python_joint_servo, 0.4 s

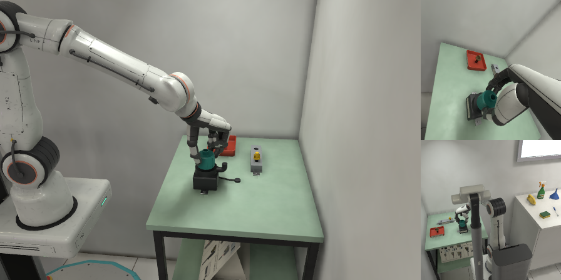R joints -10 -2 121 29 46 -82, 521 190 934, -1 1 -100, 61 79 0, 47, tips 20 33 176, 35 100 178, 8 101 177, -14 58 83, -30 58 75. Torso joints 417. Camera 637 -698 1465, -10 88 -47, 99 11 -1
arm.servo_j([-0.171, -0.030, 2.114, 0.501, 0.803, -1.428])
arm.gripper.move(0.047)
arm.move_thumb(0.020, 0.033, 0.176)
arm.move_index(0.035, 0.100, 0.178)
arm.move_middle(0.008, 0.101, 0.177)
arm.move_ring(-0.014, 0.058, 0.083)
arm.move_little(-0.030, 0.058, 0.075)
torso.move(0.417)

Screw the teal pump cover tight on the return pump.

arm.servo_j([-0.275, -0.125, 2.213, 0.254, 0.521, -0.687])
arm.gripper.move(0.032)
arm.move_thumb(0.025, 0.065, 0.167)
arm.move_index(0.032, 0.083, 0.174)
arm.move_middle(0.009, 0.087, 0.173)
arm.move_ring(-0.014, 0.060, 0.080)
arm.move_little(-0.030, 0.059, 0.072)
